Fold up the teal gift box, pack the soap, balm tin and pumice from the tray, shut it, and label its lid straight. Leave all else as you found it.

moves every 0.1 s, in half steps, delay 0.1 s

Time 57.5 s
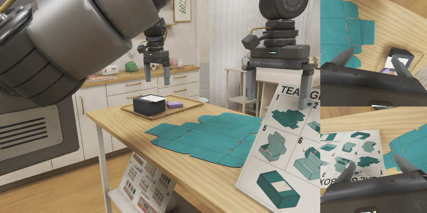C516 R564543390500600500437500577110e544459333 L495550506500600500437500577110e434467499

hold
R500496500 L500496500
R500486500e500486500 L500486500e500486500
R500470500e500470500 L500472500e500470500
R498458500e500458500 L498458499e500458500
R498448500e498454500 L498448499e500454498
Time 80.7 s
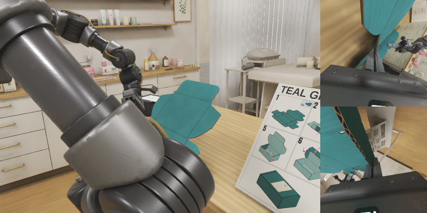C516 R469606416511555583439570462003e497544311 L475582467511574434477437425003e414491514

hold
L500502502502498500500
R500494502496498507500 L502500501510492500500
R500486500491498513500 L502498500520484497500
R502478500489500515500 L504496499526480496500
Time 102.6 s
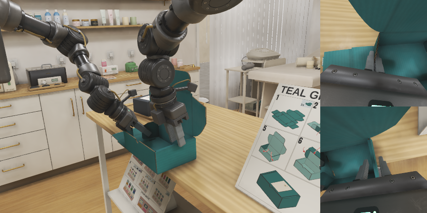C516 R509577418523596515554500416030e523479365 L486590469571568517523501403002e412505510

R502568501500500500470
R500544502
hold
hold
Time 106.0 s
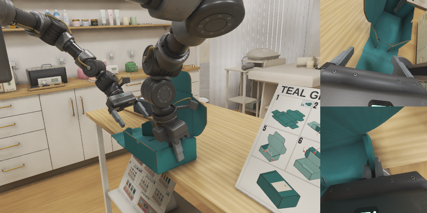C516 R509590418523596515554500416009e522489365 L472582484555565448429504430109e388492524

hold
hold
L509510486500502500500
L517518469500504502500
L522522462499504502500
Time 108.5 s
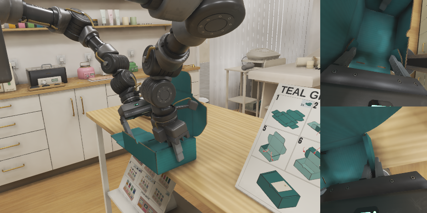C516 R509590418523596515554501416009e522489365 L484587454537581455417506444096e418489511

L480500529492500494490e452520524
L469500544488500493500e437524529
L459496559486500491500
L446494568486500491500
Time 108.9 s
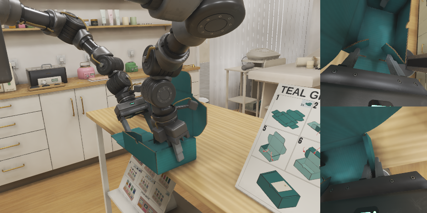C516 R509590418523596515554500416009e522489365 L480587461540577451418506444077e409492516

L441494563486496493470
L449496543481480498500
L461496518474464502477
L471498499468454506500
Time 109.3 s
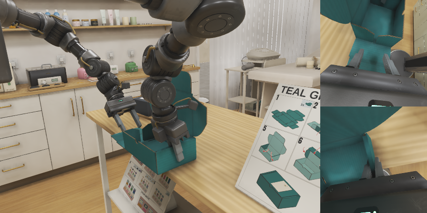C516 R509590418523596515554501416009e522489365 L469586473546569445421503438049e392494523

L477498491468450506493
L481498488468448506500
L479500489466448506493e443534495
L479500489466450506500
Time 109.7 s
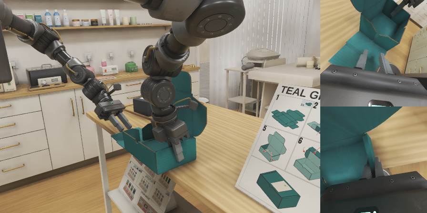C516 R509590418523596515554501416009e522489365 L464586472562560449447484416033e377501524

L479500491468450506493
L479500491468450506500
L477502491468450506494
L475502492469450507500
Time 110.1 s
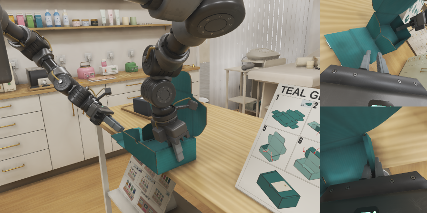C516 R509590418523596515554501416009e522489365 L459586470576552462481461410019e366508522

L477502491467450508495
L477502491468450506500
L477506491468450506494e478538478
L478518487470452505500
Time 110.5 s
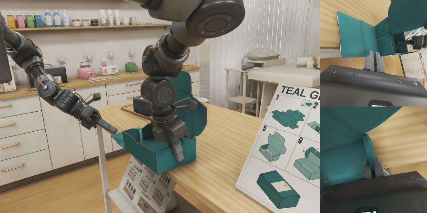C516 R509590418523596515554501416009e522489365 L454586469584550479515441420006e358515518

L488538482474458504500
L502568473484474504500
L515584468
L513560478
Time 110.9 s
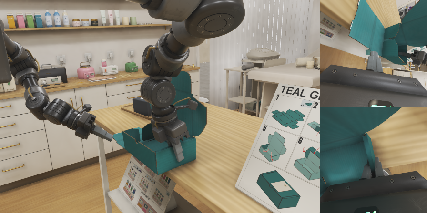C516 R509590418523596515554500416009e522489365 L452594465586550494537430439000e358527511

L506524490
hold
hold
hold
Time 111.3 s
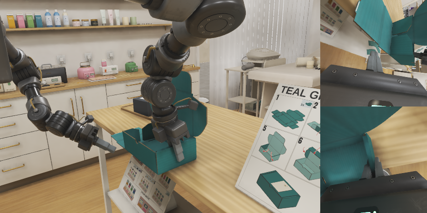C516 R509590418523596515554500416009e522489365 L454602462586550495538430440000e361532507

L517502504501498498500
L534504506503498495500
L537498508503498495500e528506495
L527488508501498498500
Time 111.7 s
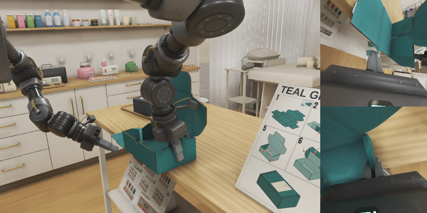C516 R509590418523596515554501416009e522489365 L457602463587549496537430439000e363534506

L512478507
L501470504
L498466500
R500500498500498498500 L501466498
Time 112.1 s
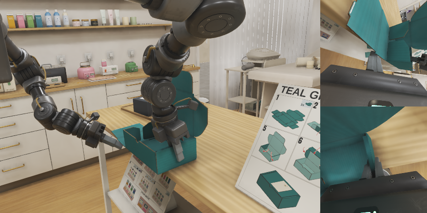C516 R509590418523596516554501416009e522489365 L460598464588548497537430439000e365532507

L504468493
L506468490498500499500
L511462493488504495500
L516458496478510493500
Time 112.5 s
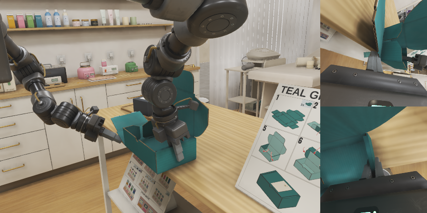C516 R509590418522596517554503416009e522489364 L461592463588548497537429440000e364530509

L518460498469514491500
L519464495465518490500
L522472489463520490500e513472520
L523476486460524489500e520480514
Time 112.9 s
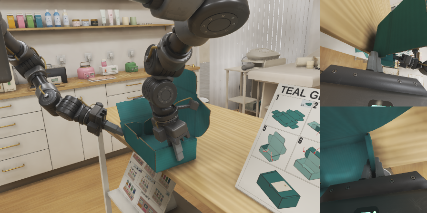C516 R509590419521596518554504416011e523489363 L464585462589541480528417452000e364523514

L525484484460526487500
L523488484464524488511
L516490488480516493500
L508488492496508499522
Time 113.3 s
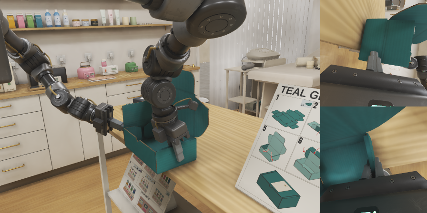C516 R509590418523596516554501416010e522489365 L468581459587527458515406470000e369522515

L504486493503504503500
L506482490505502503521
L506482490505502503500
L506482492504502501513
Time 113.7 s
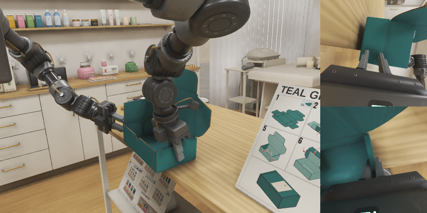C516 R509590418521596518555504416012e523489362 L470579458584526452514405473032e370520516

L506482492505502503500
L508484490505502503500
hold
hold
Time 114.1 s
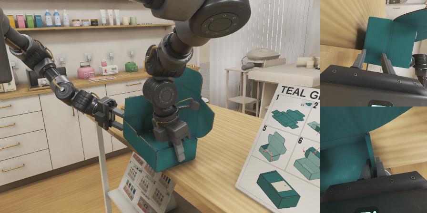C516 R509590418521596518555504416015e523489362 L470576458583530452516406470043e370517517

hold
hold
L510498489513502511503
L513498487528506522505
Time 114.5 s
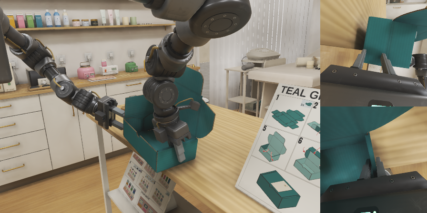C516 R509590418521596518555504416016e523489362 L470576458583530452516406469043e370516518

L513502487536506528500
L508506490538506528503e557452515
L508508490538506528500
L508510490536504528500
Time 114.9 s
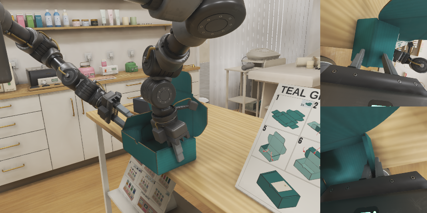C516 R509590418523596516555501416009e522489365 L472576456575549457528416453051e379508521

L506514492536502530500
L504516493538502530504
L504518493538502530500
L504518493538502530500
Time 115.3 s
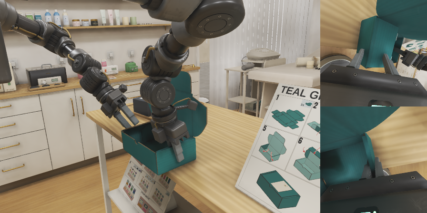C516 R509590418523596515555500416009e522489365 L474578454561575472542440432055e395500520

L505522495536502530500
L503524497536502530500e630456432
L502526500536500530500
L500524502538500530495
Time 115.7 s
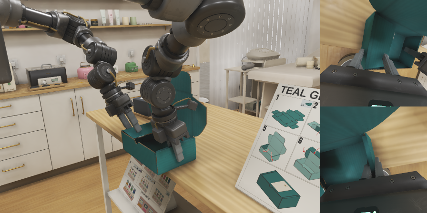C516 R509590418523596516555500416009e522489365 L475582453543590491551468420055e419492510

L497524505538498530500
L496524509540498528487
L491524514539498526500
L488522519537500524483e564498407
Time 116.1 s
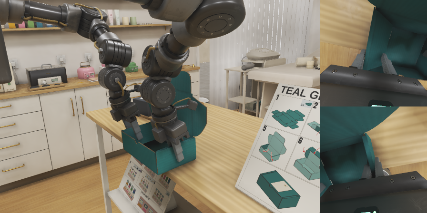C516 R509590418523596515555500416009e522489365 L475586453524596516555500416043e440488492

L488514517525500517500e539496439
L494506508510502506490e513498478
L494504510498502499490e491500514
L494506510490502494490
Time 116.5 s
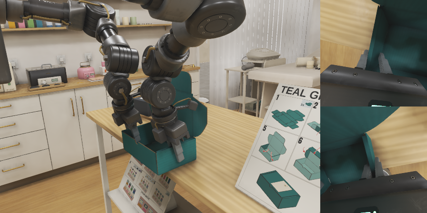C516 R509590418523596516555500416009e522489365 L473588456514594532554519418031e448487481

L496506507488500493490
L495508505488500493490
L497506503486502491490
L497506505488502493490
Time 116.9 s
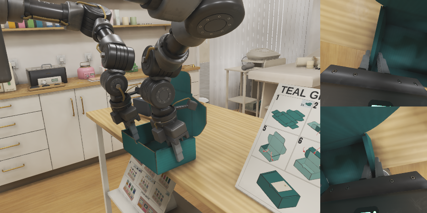C516 R509590418523596516554501416009e522489365 L473588457520595523555509417022e442487489

L497506505493502496491
hold
hold
hold
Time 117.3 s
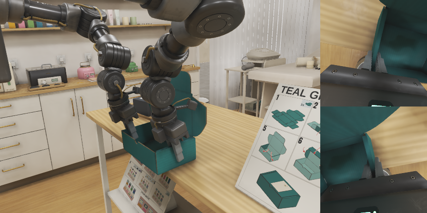C516 R509590418523596516554500416009e522489365 L473588457525596515554499416012e437488495

L499512502502500501496
L497518503
L497522505
L497528505
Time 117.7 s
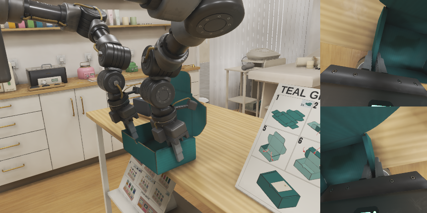C516 R509590418524596516554500416009e521489365 L473588457525596516555499416012e438488495

L499532504
L499530502500500502514
hold
L500510502
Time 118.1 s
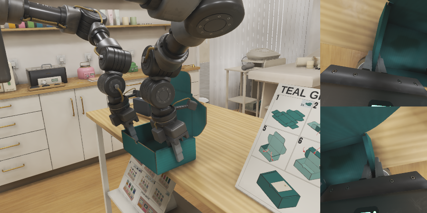C516 R509590418523596516555500416009e522489365 L473591457524596516555500416012e437490494

L500498500
L500490500
L505460503499502502500
L512428507497502505500
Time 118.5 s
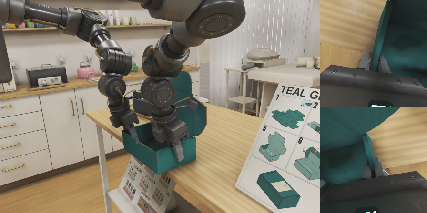C516 R509590418523596515554500416009e522489365 L473592457524596516555500416025e437491494

L514410509495500505500e503422512
L515414511496498507475
L521444511496500507500
L523484509496500507500
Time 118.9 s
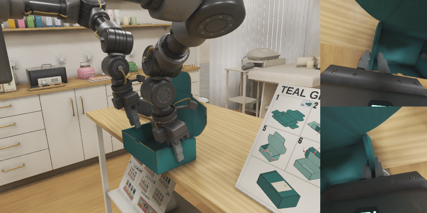C516 R509590418523596516554501416009e522489365 L475578459522597514554500416025e438477497

L516514506
L507526504
L500530502
L500526500500500500500
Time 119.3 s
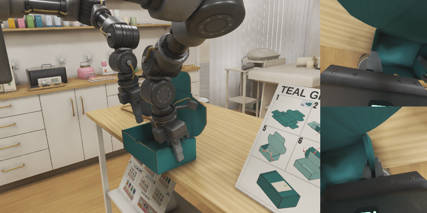C516 R509590418523596516554500416009e522489365 L479576461517598511554500416000e438477497

L500522498
L498524500
L498524500
L498520500
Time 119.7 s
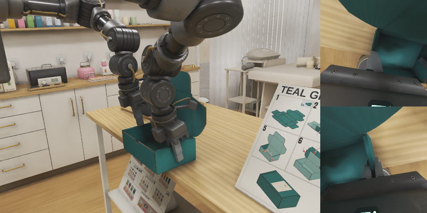C516 R508590418523596515554500416009e521489366 L479578461518598512554500416000e438479496

L496504501
L496482501
L495456503
L496438507
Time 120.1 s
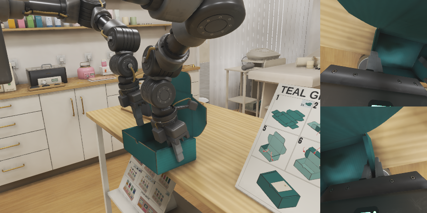C516 R509590418523596515555500416009e522489365 L479577461517598511554500416000e438478497

L495456505
L496482501
hold
hold
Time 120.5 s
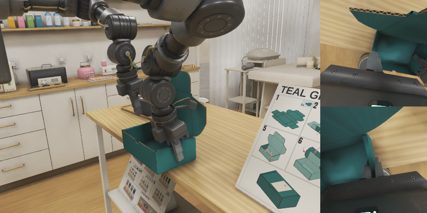C516 R509590418523596516554500416009e522489365 L478568462518598511554500416000e436472498

hold
L481466531500504498510
R500496498 L460434565501510496518
R498480500 L454426593502518493500e404436579
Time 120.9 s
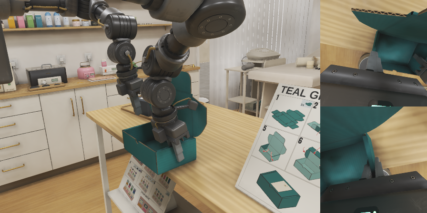C516 R509590418523596516554500416009e522489365 L477566464518598511554500416000e434470500

R497462503 L458438607502524491528
R499454502 L467444611502528489500
R500454498 L469446612501530487514
R500454500e504460501 L473450609501530487500
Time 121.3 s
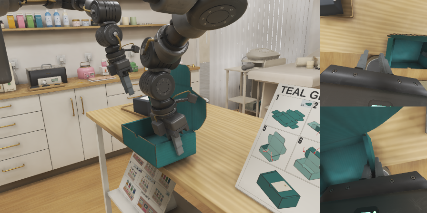C516 R509584418523596516554500416009e523484365 L469552485526596509540498408031e411460517

R500452498 L473452611501530487513
R500452500 L480456616503530487500
R500454500 L490462620503530487513e408500518
R500454500 L501468623502528489500e434498510
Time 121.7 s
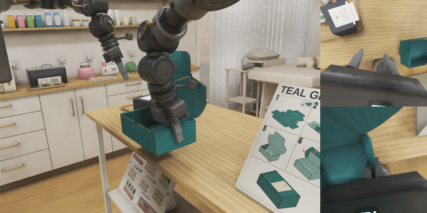C516 R509575418523596516554500416009e523476365 L464543505534594504522496402057e384458526

R502454500 L507472624502528489512e458496504
R502456500 L511476623504528489500
R500454500 L510474621503528487513
R500454498 L508476621504526489500
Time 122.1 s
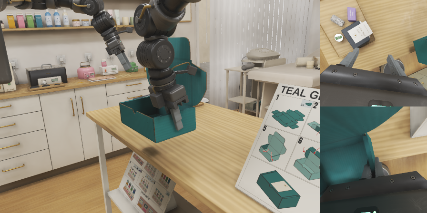C516 R509565418523596516554500416009e524469364 L464536534543590496498496400082e375458528

R500454500 L507474622504526489512
R500458500 L509476615502524489500
R502462500 L509480605502522489500
R502472500 L506484579502516493500
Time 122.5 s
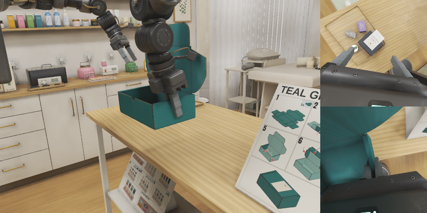C516 R509555418523596516554500416009e524462363 L466531558549586488479498402107e383458527

R502486500 L503490538503508497500
hold
hold
hold
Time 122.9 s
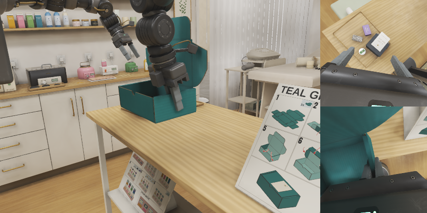C516 R509552418523596515554500416009e524460362 L467529569550585485472500404107e394459524

hold
R500500500
L504502499
hold
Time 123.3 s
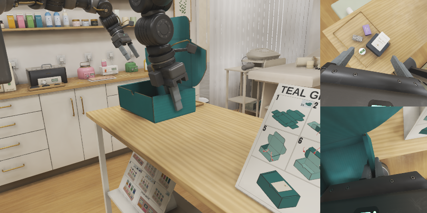C516 R509552418523596515554500416009e524460362 L466529569550585485472500404107e394459524

hold
hold
hold
hold
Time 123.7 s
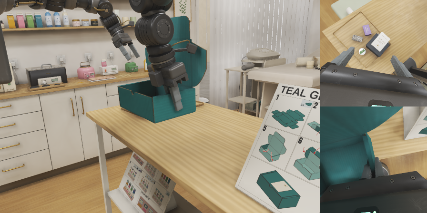C516 R509552418523596515554500416009e524460362 L467529569550585485472500404107e394459524

B501500500
B508500500
B521500500
B535500500
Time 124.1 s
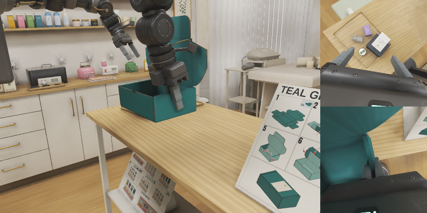C516 R510551418524596516554500416009e525460363 L467529569551585485472500404107e395459525

B546500500
B552500500
B552500500
B547500500
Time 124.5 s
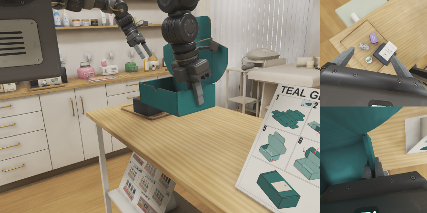C516 R528552431523596515555500416009e540460373 L486530582550585485472500404107e410459535

B538500500
B525500500
L492492494
hold
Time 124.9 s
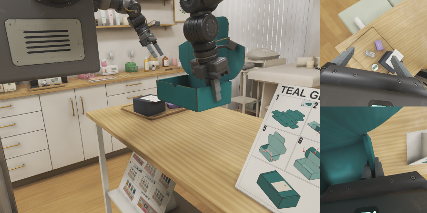C516 R541552439523596515554500416009e554460382 L498530590550585485472500404107e424459544

hold
hold
hold
hold
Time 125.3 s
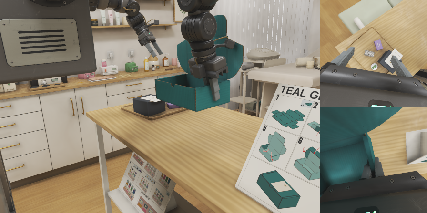C516 R539551438524596516555500416009e554460383 L497529588551585485472500404107e425459544

hold
hold
hold
hold
